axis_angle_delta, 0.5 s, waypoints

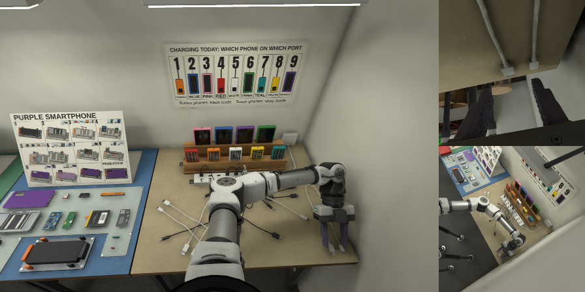R 500 -383 40, -71 0 -70, 0 -100 0, 49. Base. Head -3 44. Camera 252 -4 724, 72 -3 -69, -5 -100 0

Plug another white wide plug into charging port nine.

position: 0.2 0.0 -1.2; gripper: 2.6
base: 0.0 -0.1 0.0
